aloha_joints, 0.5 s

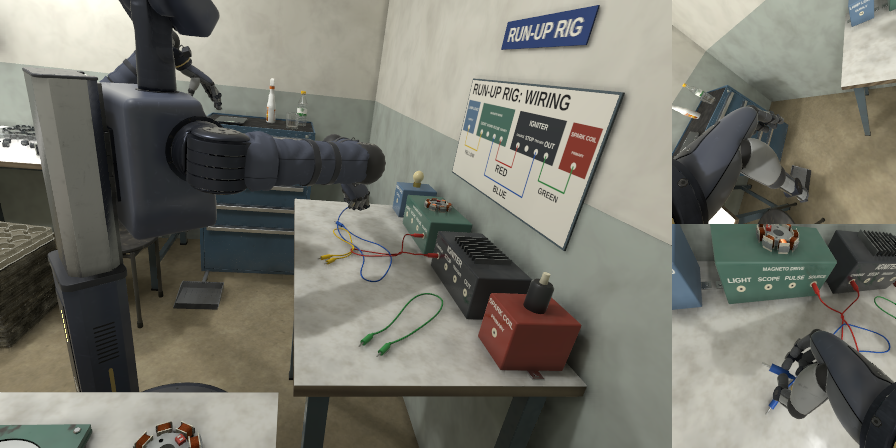R joints 86 11 -94 75 -119 93 -33, 637 -32 72, 24 31 -92, 26 -93 -25, 0, tips 18 35 106, 19 56 108, 7 45 63, -10 43 56, -22 42 51. L joints -45 80 90 113 92 -98 13, 366 489 317, 0 0 -100, -100 0 0, 96, tips 15 12 123, 21 -106 124, 4 -106 125, -13 -107 122, -28 -104 102. Torso joints 671. Base. Camera -234 -835 494, 65 66 -38, 74 -67 11
[-0.787, 1.400, 1.573, 1.966, 1.603, -1.707, 0.227, 1.00, 0.015, 0.012, 0.123, 0.021, -0.106, 0.124, 0.004, -0.106, 0.125, -0.013, -0.107, 0.122, -0.028, -0.104, 0.102, 1.509, 0.189, -1.633, 1.308, -2.077, 1.628, -0.568, 0.00, 0.018, 0.035, 0.106, 0.019, 0.056, 0.108, 0.007, 0.045, 0.063, -0.010, 0.043, 0.056, -0.022, 0.042, 0.051, 0.671, 0.000, 0.000, 0.000]

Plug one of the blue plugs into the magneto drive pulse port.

[-0.787, 1.400, 1.573, 1.966, 1.603, -1.707, 0.227, 1.00, 0.015, 0.012, 0.123, 0.021, -0.106, 0.124, 0.004, -0.106, 0.125, -0.013, -0.107, 0.122, -0.028, -0.104, 0.102, 1.486, 0.237, -1.581, 1.245, -2.019, 1.704, -0.348, 0.00, 0.019, 0.044, 0.101, 0.021, 0.046, 0.102, 0.007, 0.045, 0.063, -0.011, 0.042, 0.056, -0.021, 0.041, 0.052, 0.671, 0.000, 0.000, 0.000]
